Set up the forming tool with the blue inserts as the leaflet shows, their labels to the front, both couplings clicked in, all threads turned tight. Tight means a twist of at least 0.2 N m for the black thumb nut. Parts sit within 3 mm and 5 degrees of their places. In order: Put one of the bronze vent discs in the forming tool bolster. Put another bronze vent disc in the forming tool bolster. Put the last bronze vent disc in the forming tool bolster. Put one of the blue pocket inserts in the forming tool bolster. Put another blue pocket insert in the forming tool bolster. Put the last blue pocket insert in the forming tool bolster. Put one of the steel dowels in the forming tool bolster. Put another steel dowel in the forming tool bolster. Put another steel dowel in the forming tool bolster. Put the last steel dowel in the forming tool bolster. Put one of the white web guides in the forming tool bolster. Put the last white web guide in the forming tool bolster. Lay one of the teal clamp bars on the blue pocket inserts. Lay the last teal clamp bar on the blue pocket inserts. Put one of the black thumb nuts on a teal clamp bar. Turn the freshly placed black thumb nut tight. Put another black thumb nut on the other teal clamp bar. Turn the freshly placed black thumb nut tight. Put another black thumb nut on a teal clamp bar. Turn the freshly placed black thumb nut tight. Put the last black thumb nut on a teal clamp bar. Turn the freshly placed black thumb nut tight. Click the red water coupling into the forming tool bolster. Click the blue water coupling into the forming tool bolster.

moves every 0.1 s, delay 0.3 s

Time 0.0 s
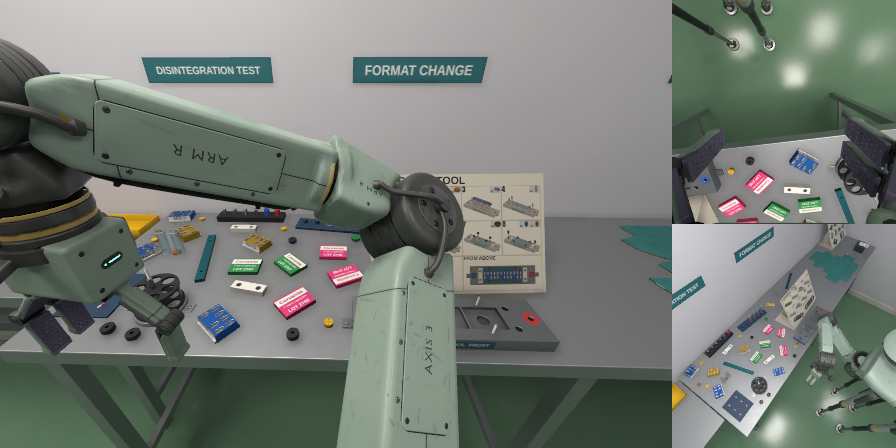C529 R443562296500600500401500516120e522537321

hold
R500497500
R500490500e500491500
R500482500e500482500
R500475500e500476500
R500474500e499476499
R500475500e499477499
R500482499e500480500
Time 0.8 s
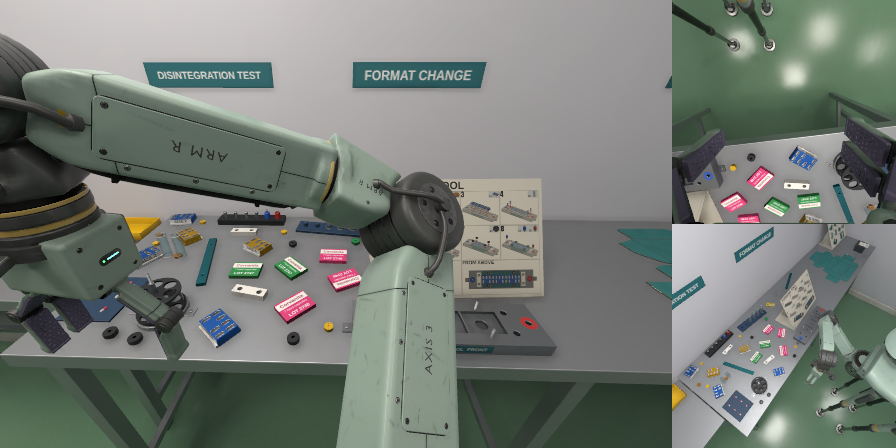C529 R443561296500600500401500516120e522538320

R500489500e501485502
hold
hold
hold
hold
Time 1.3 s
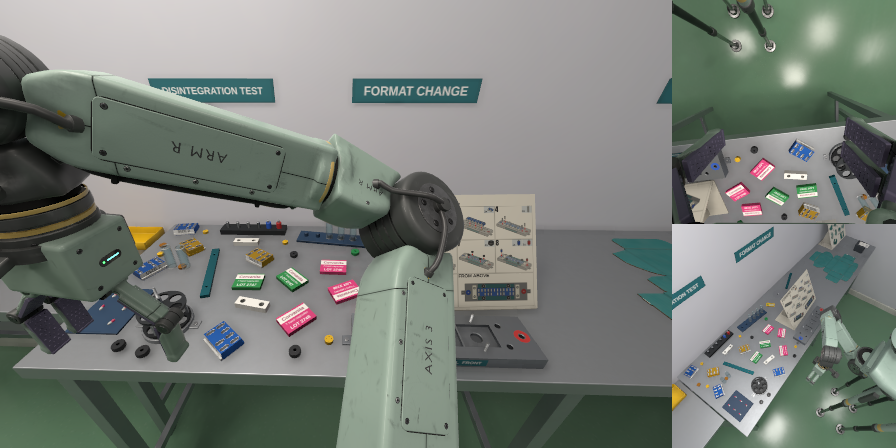C529 R443562296500600500401500516120e522538320

R501498501500501500460
R505492509500507500460
R510485519500514500460
R519485534500525500460
R526491547500534500460
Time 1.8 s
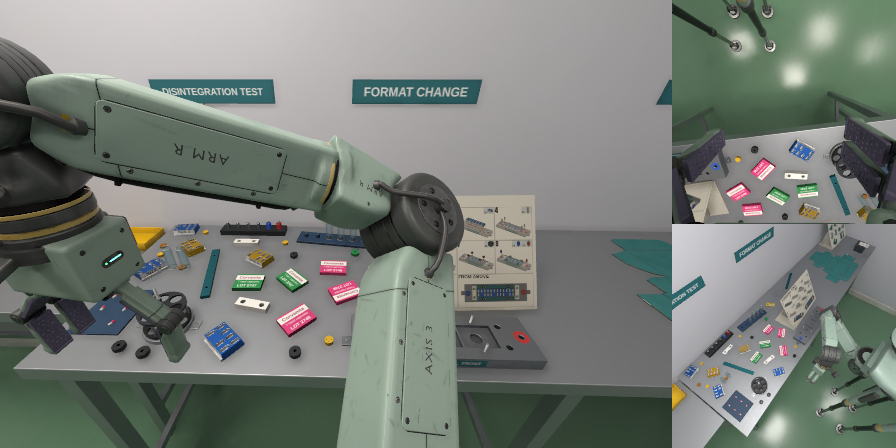C529 R443562296500600500401500516120e522537321

R528497552500539500460
R529499553500543500460
R528500551501544500460
R527500550501545500462
R527500551501544499500
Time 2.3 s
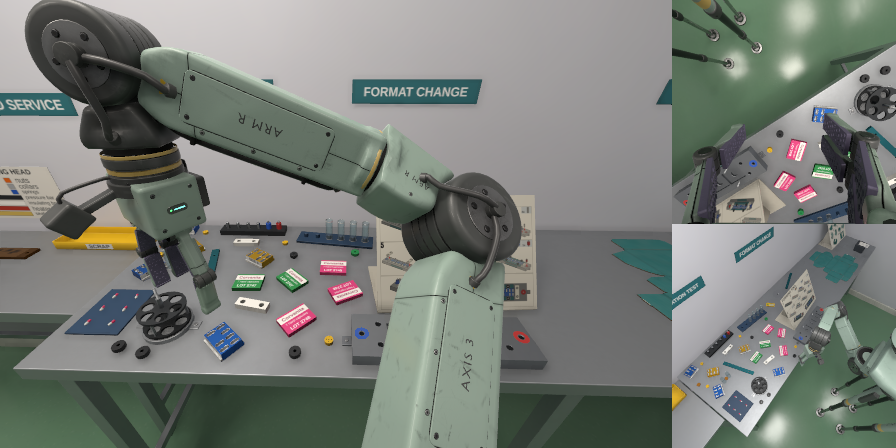C529 R454557317500600499423500564080e534535315

R528500551501543499500
R528500552501540500500e504502499
R527500551501536500500e501506504
R522501542500527500500
R516500530501518500500
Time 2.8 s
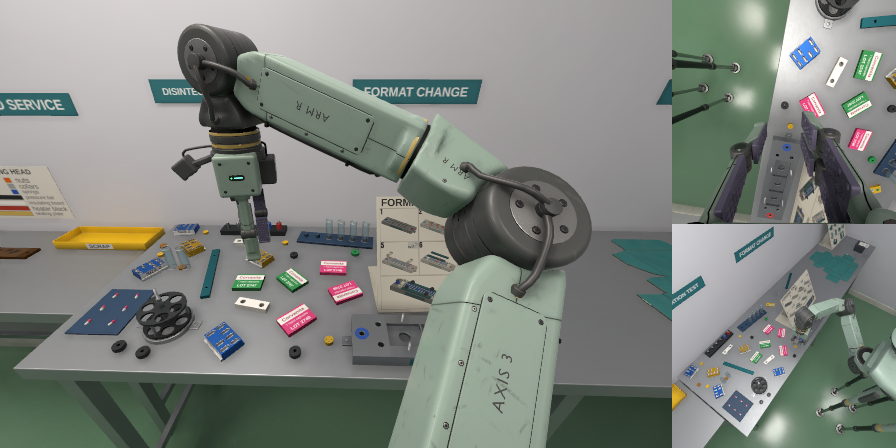C529 R468557343500600500490500600037e543532308

R508500515501509500500
R502500506
R499500501
hold
hold
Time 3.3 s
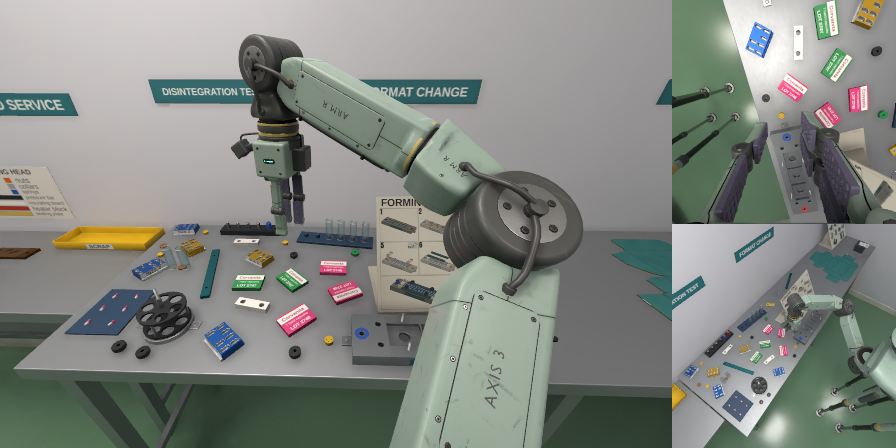C529 R477557359499600499526501597037e543533309

hold
B503499497
B510497488
B521493475
B533489461
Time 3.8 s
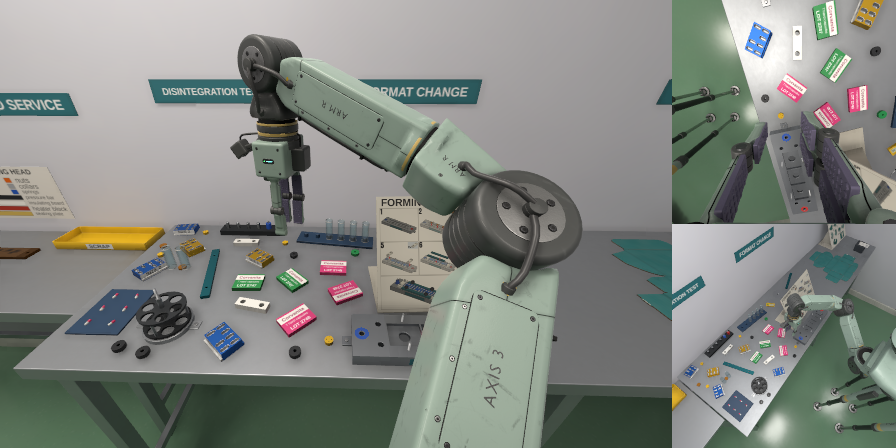C529 R477557359500600500525500597037e543533309

B543485449
B551482439
R501500501500500500500 B558479431
B561477426
B564475423
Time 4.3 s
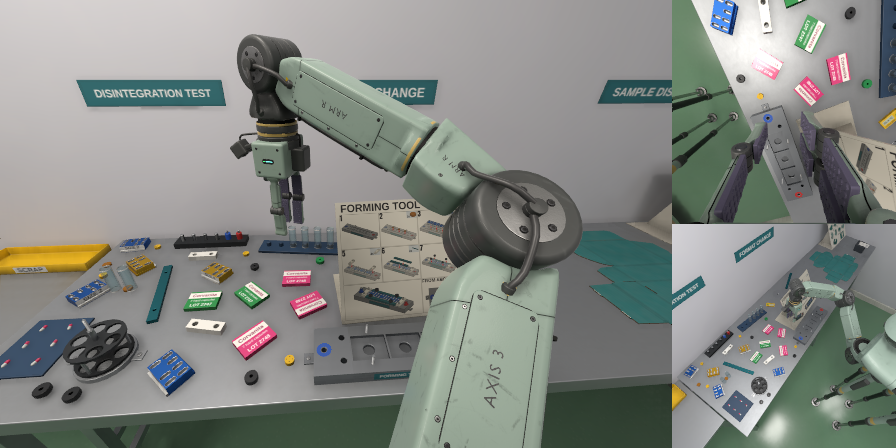C529 R477557359500600500525500597037e539533308

B564475423
R500500499 B563476424
B558478428
B552481437
B545484445
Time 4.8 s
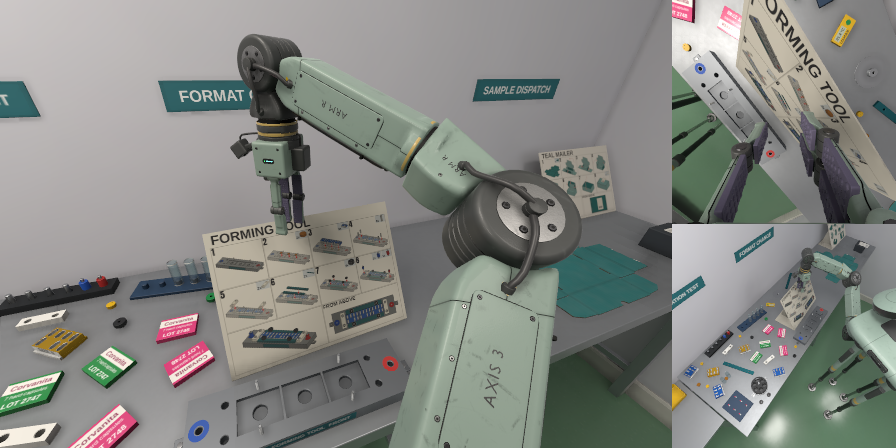C529 R477557359500600500525500597037e538533307

B536488457
B525491470
B514495483
hold
hold
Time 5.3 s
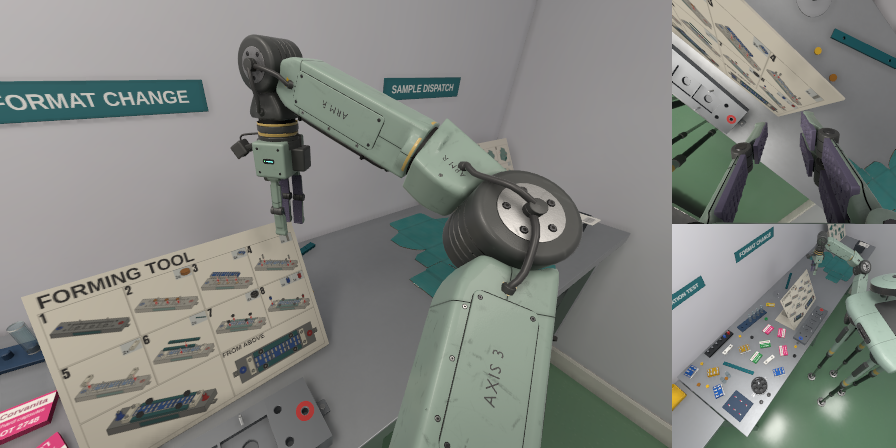C529 R477557359499600500525500597037e542533309

hold
hold
hold
hold
hold
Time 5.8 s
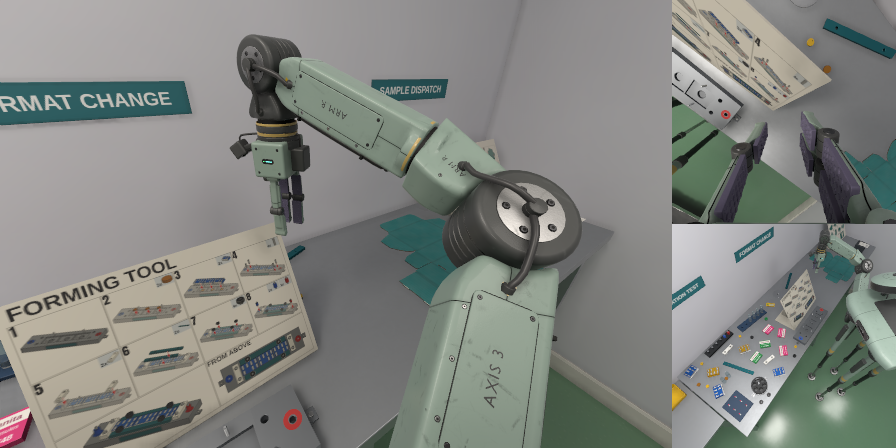C529 R477557359500600500525500597037e543533309

R497500515500501500500
R492500532500503500500
R487501549500505500500
R485501559500507500500
R486502559500508500500
R487504555501508500500
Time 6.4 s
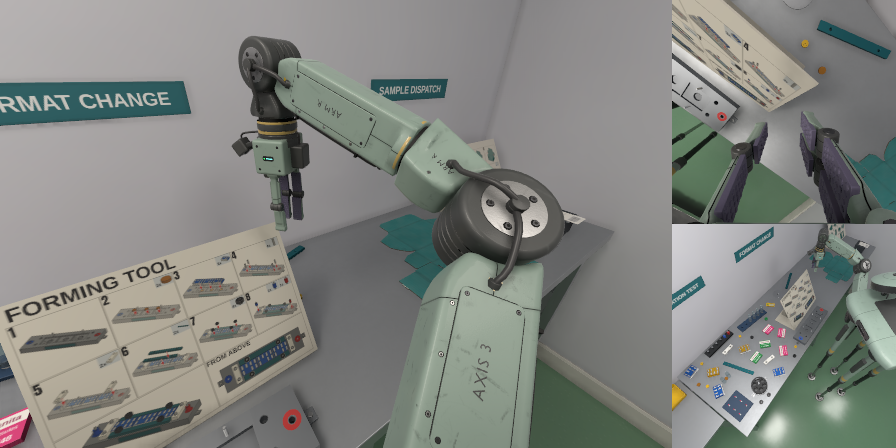C529 R476557362500600500526500596037e538533312

R489514546502508500500
R492538533502509499500
R496559519501510499500
R499569509501510500500
R500569503501510500500
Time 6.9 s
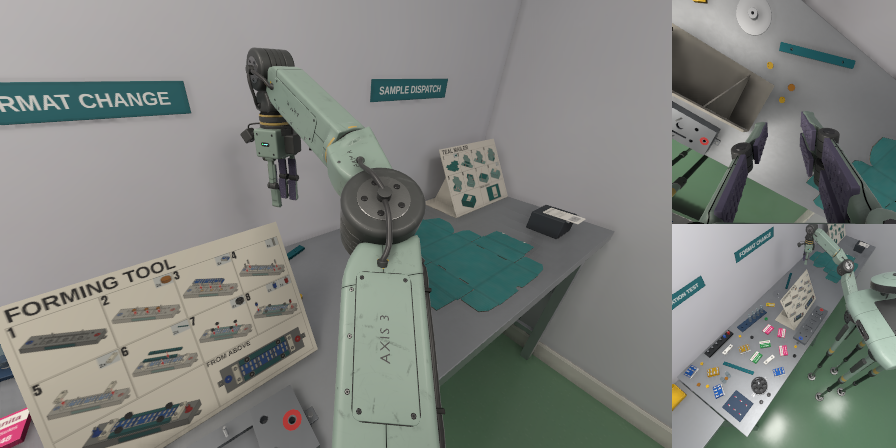C529 R469559392499600499540501592037e511538323

R500567500501509500500
R500561500500507501500
R500547500500505501500
R500532500
R500515500500501500500
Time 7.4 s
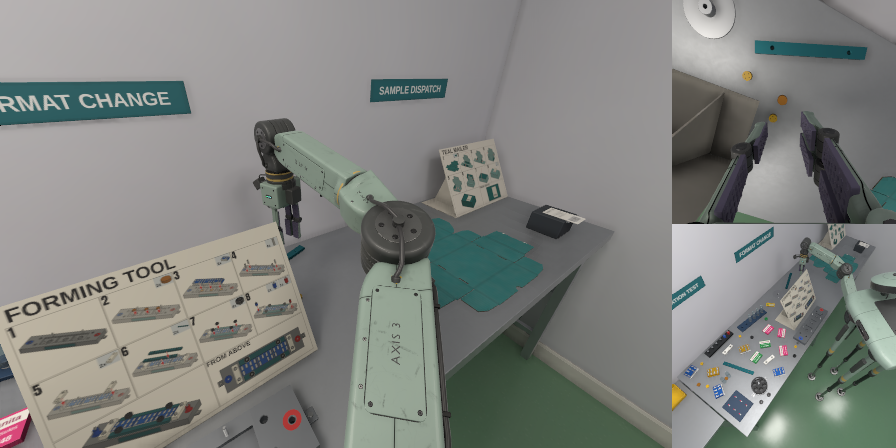C529 R468592397501600500555499584037e521551327

hold
hold
hold
R499514498
R499530497
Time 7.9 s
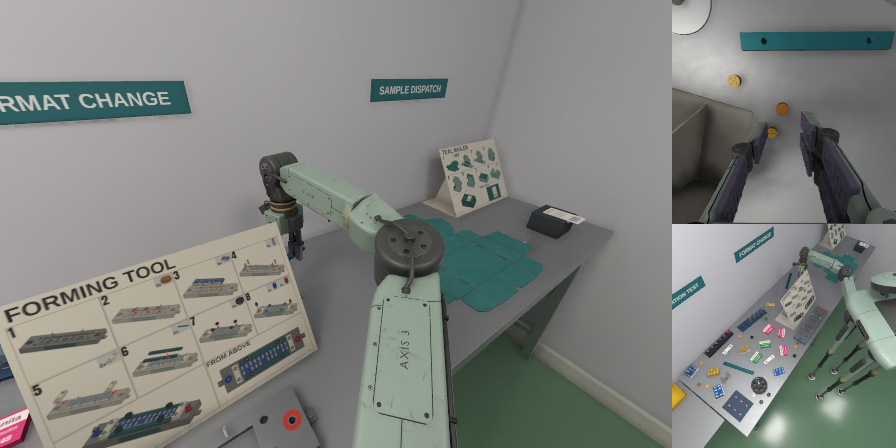C529 R468606397500600500558500581037e526558329

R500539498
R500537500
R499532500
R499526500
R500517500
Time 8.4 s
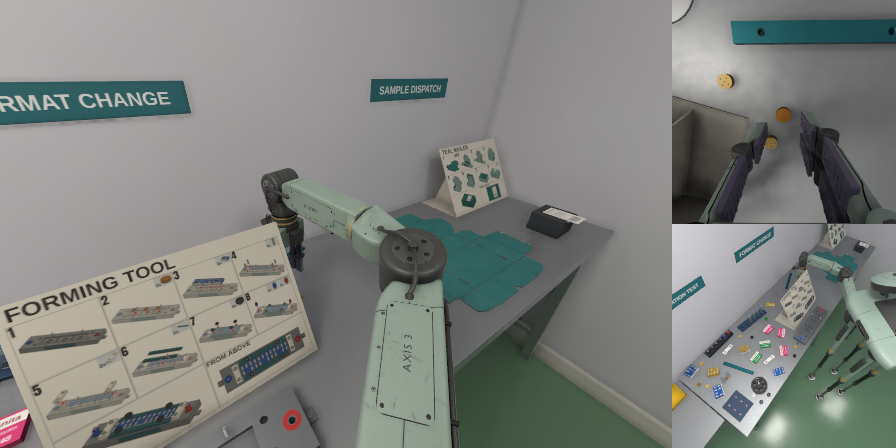C529 R468616396500600500559500581037e528562329

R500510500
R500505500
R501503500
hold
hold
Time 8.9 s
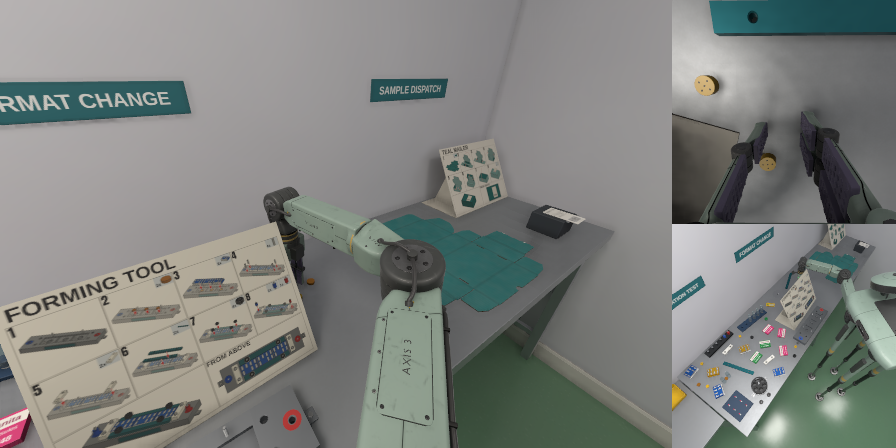C529 R467627396500600500558500581037e529567330

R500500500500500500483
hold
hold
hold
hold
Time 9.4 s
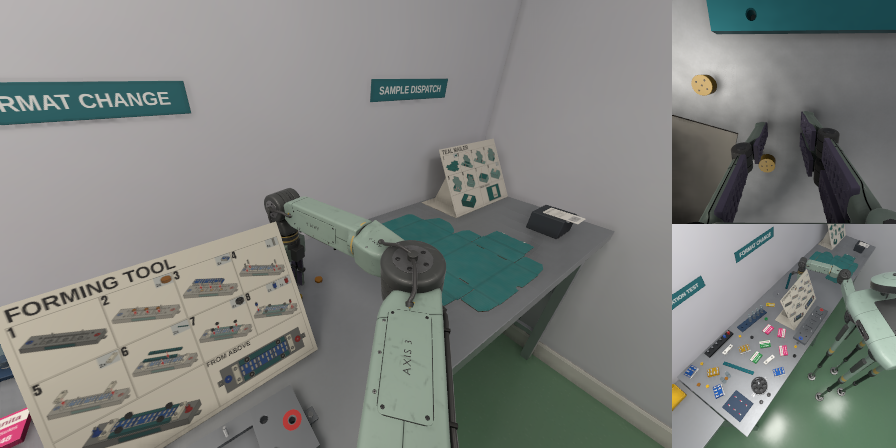C529 R468628396500600500558500581035e529568330

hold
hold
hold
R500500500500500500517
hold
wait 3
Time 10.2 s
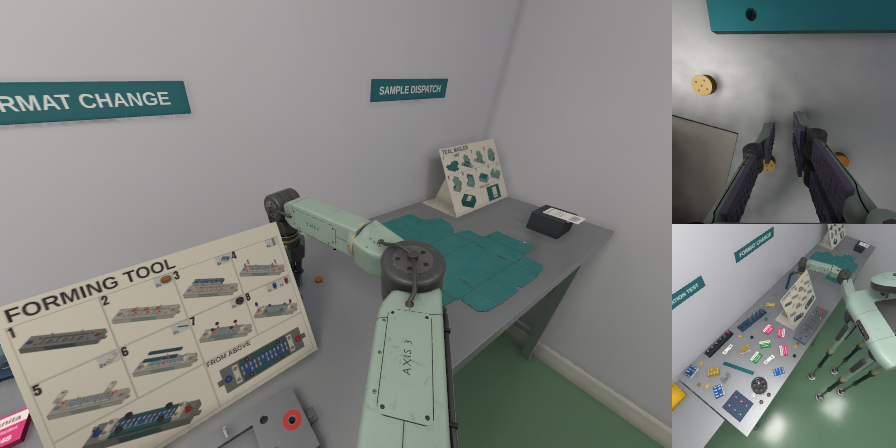C529 R468628396500600500558500581020e529568330

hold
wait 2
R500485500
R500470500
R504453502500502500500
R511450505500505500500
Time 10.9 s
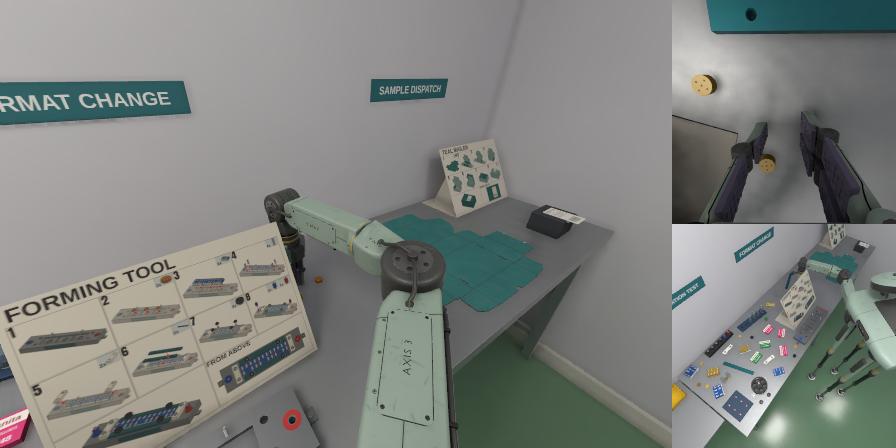C529 R468628396500600500558500581037e529568330

R527461512500509500500
R540478517500512500500
R542491518500512500500
R531497514500508500500
R517500507500504500500
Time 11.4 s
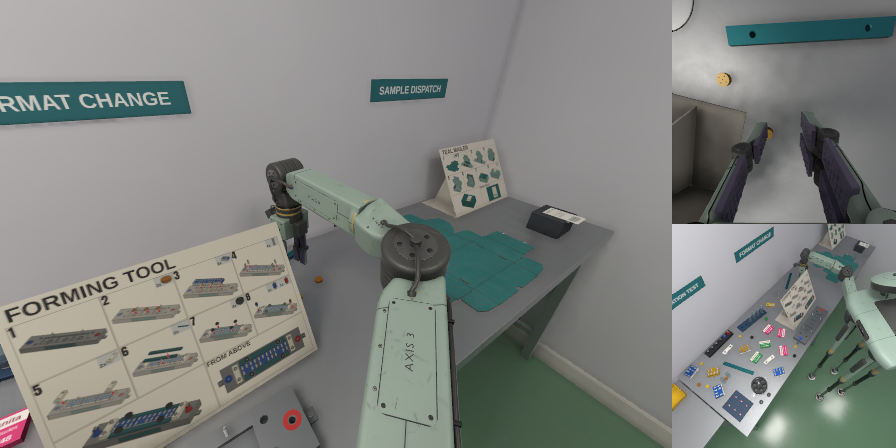C529 R472608398500600500563500577037e528559328

R506501502
hold
hold
hold
hold
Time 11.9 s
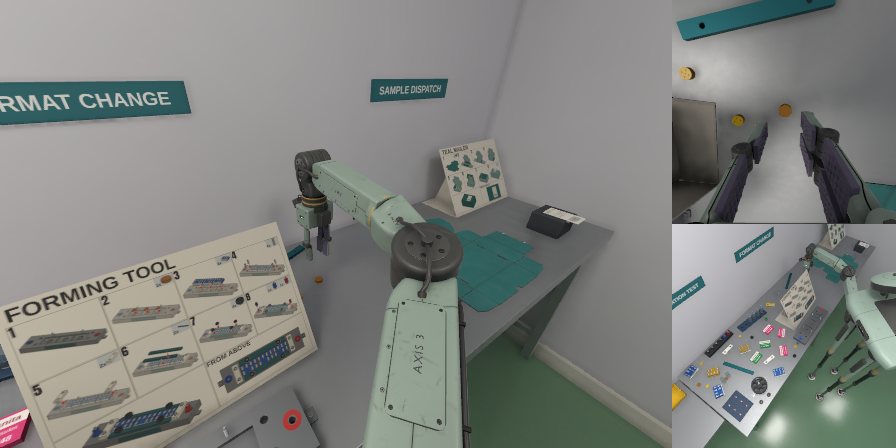C529 R486606404499600500573501569037e532558327

R502515500
R503529499
R503540499
R501537500
R501532500
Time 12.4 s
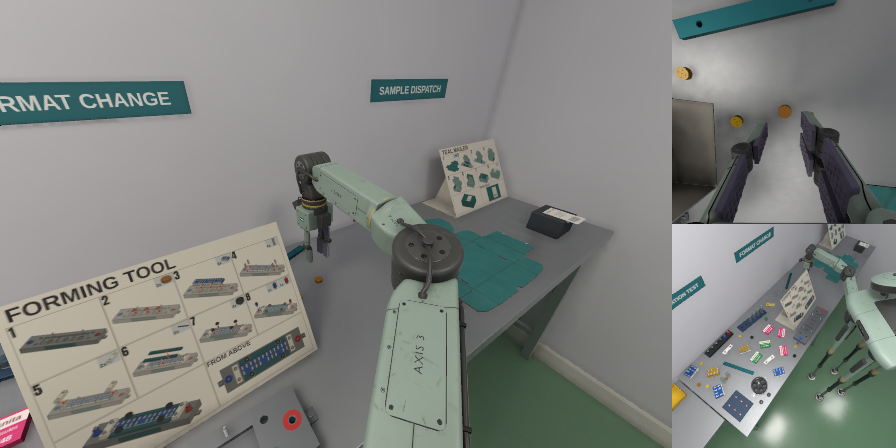C529 R486610404500600500573500569037e532559327

R500525500
R500517500
R500511500
R500505500
R500503500
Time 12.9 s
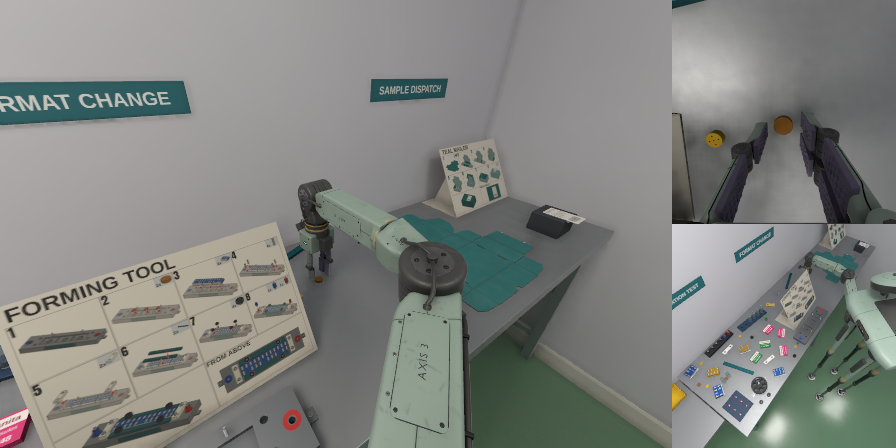C529 R487626404500600500573500569037e535567328

hold
hold
R500499500500500500483
hold
hold
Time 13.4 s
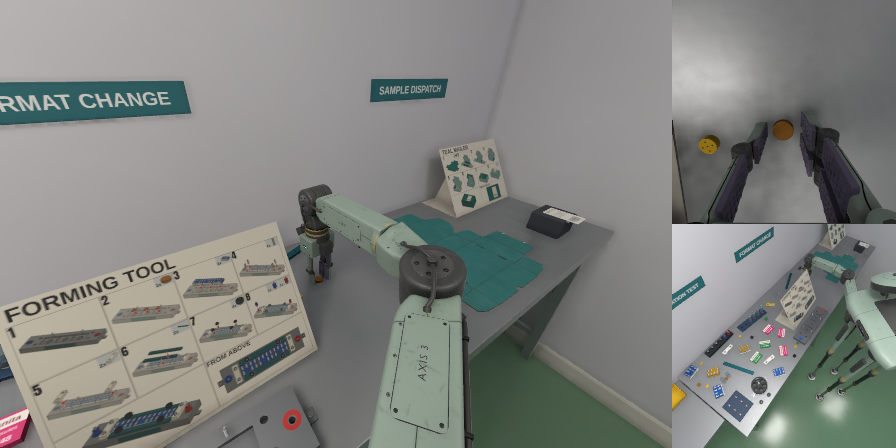C529 R487628404500600500573500569037e536568328

hold
hold
hold
hold
hold
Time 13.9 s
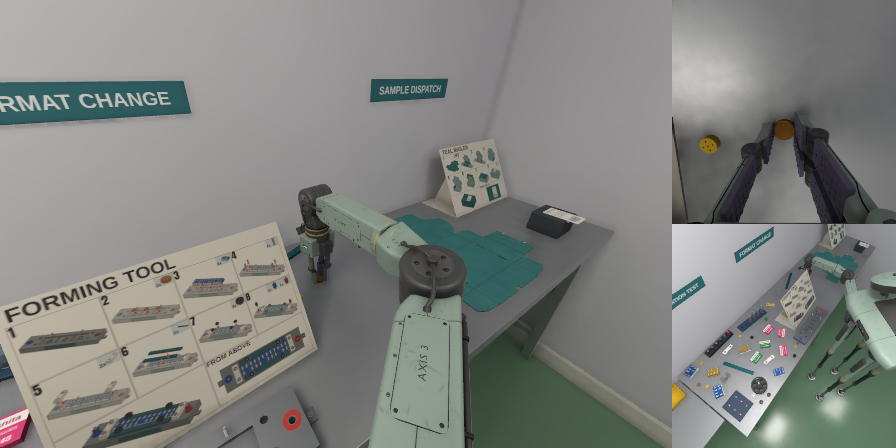C529 R487628404500600500573500569022e536568328

R500485500
R500468500500499500500
R499450499500495500500
R499440498500490499500
R498434495500485500500
R496433492500481500500
R494434488500477500500
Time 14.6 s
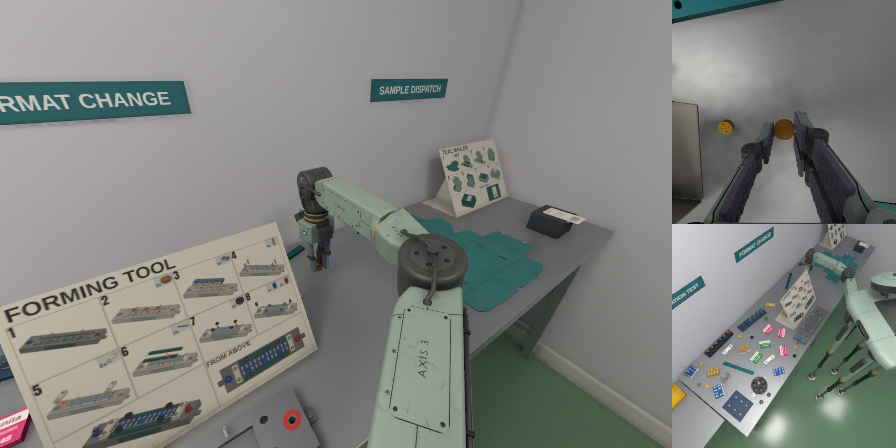C529 R487617404500600500571500571022e535563327

R493432485500475500500
R492434481499474500500
R490436478499473499500
R486444471500472499500
R483452462500471500500
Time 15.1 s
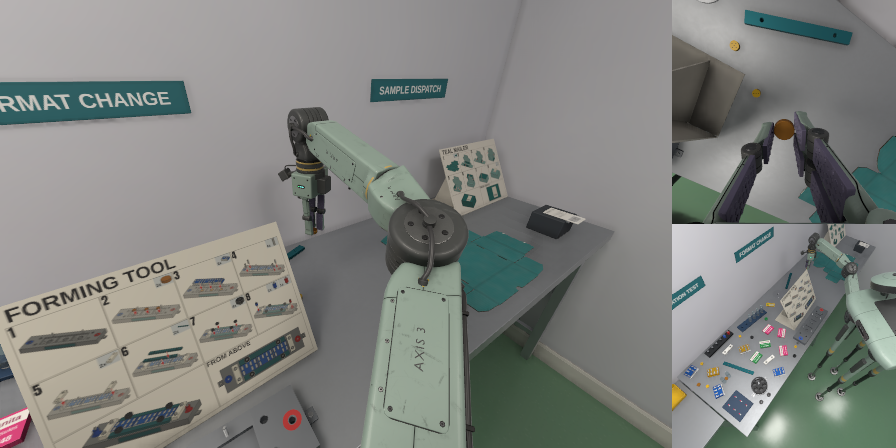C529 R485583399500600501543500590022e529548324

R478470450500469500500
R474489441499468500500
R473501438499468500500
R472502436499467500500
R472501435499467500500
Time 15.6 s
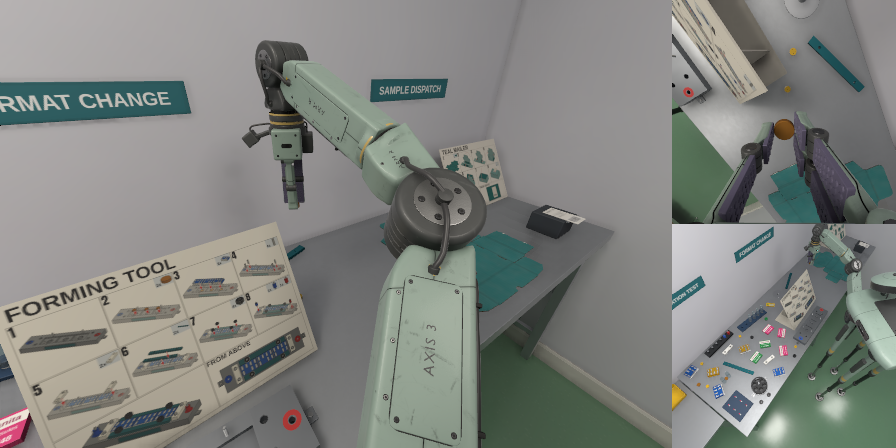C529 R475556379500600501488499599022e527535318

R471501436499467500500
R471501435498467500500
R472501437498467500500
R471501436498467501500
R471503436499467501500
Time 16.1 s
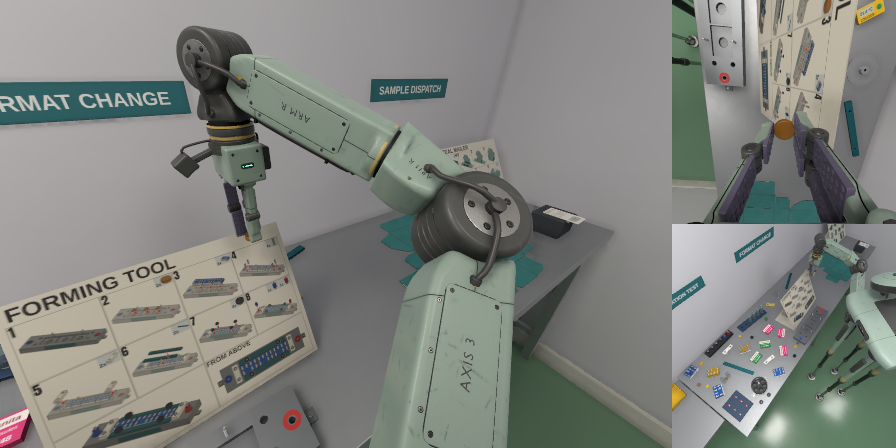C529 R461556346501600502435499576022e536535314

R472512439499469500500
R474524442499469500500
R475535446498470500500
R477542449498470500500
R477546450498471500500
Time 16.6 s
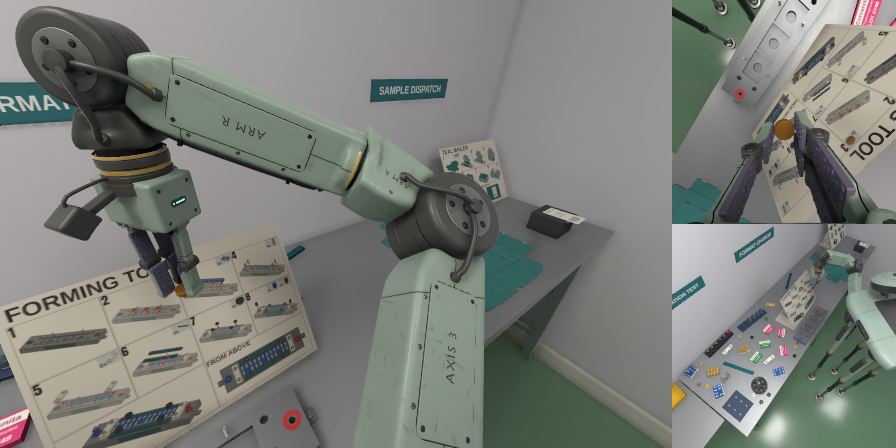C529 R447559315500600502404500529022e529536318

R478546451499473501500e469516514
R478547451499475501500e465514512
R479548452499476500500e461514511
R481549459499479500500e462515509
R485549467499481501500
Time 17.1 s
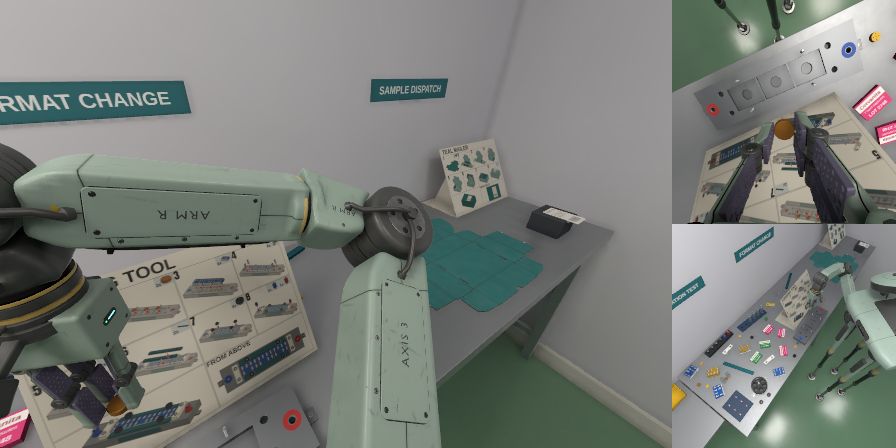C529 R436580289500600501403501478022e516544325

R491543478499486501500
R495534488499490501500
R498520495
R499508498
R500501500499500500500
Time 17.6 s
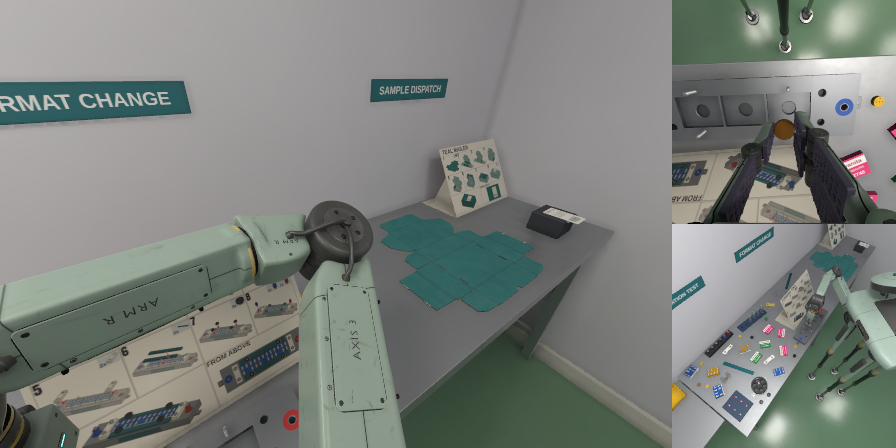C529 R429603272500600501415501448022e498551329

hold
hold
R498515501
R496529502
R497531502
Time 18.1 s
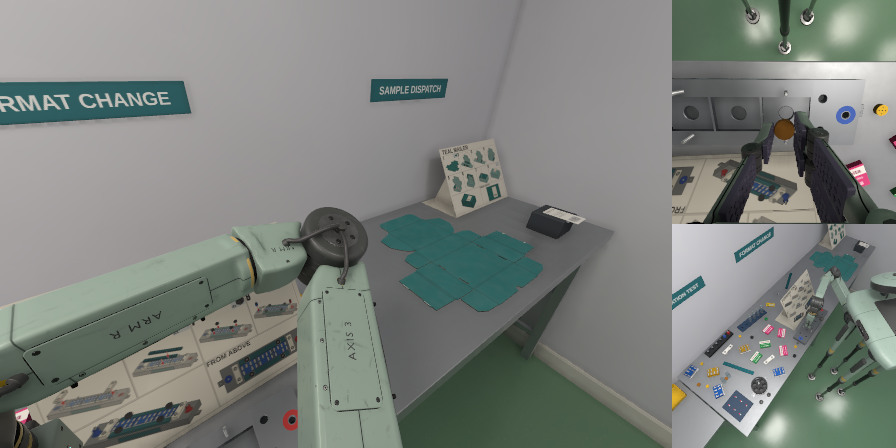C529 R428606272500600500416500445022e497554330

R499524501
R500516499
R500511499
R500509500
R499508500
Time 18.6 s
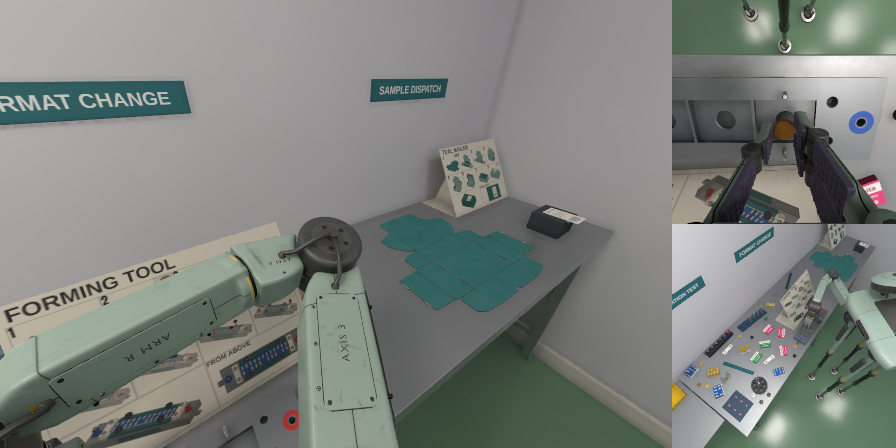C529 R427617272500600500416500445022e496558331

R500507500
R500506500
R500504501
hold
R500502501
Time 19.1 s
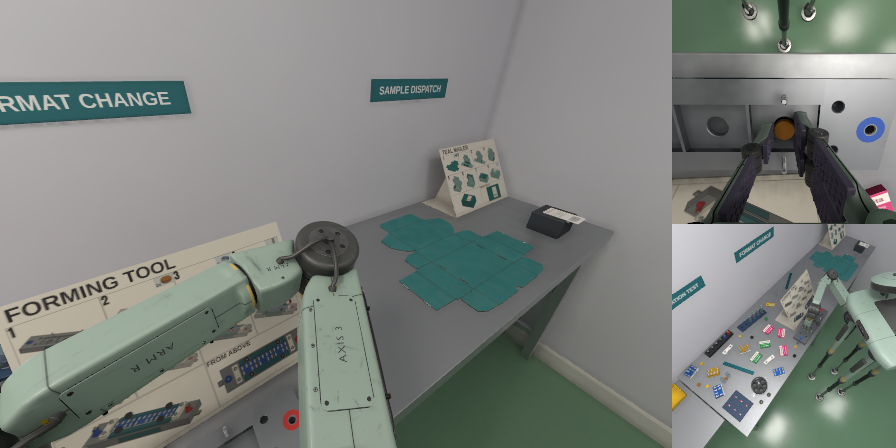C529 R427623272500600500416500445022e495561332

hold
hold
hold
R500500501500500500507
hold
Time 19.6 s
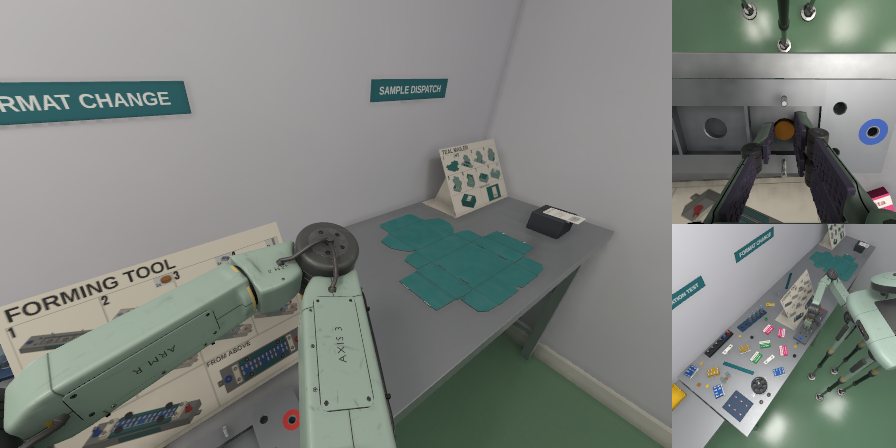C529 R427623272500600500416500445022e495561332

hold
hold
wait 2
R500486500
R500470500500501500507
R500453502501505500500
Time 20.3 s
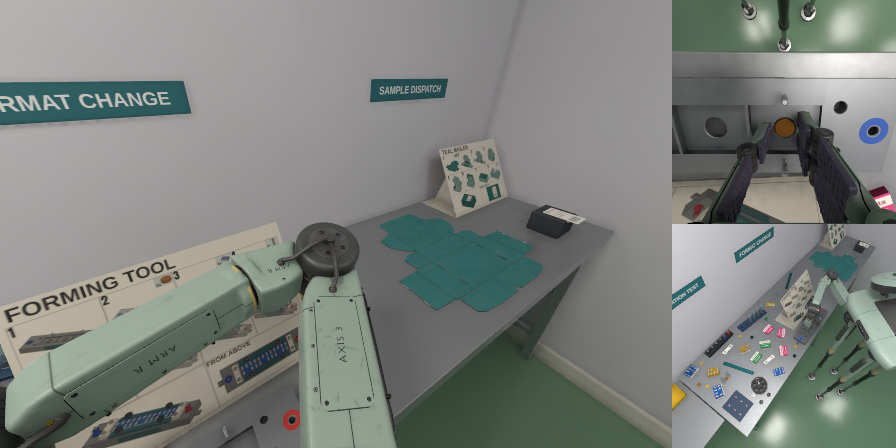C529 R427623272500600500416500445029e495561332

R500443506500510500500
R500437513500515500500
R501437519500518500500
R502439526500520499500
R502441532500522499500
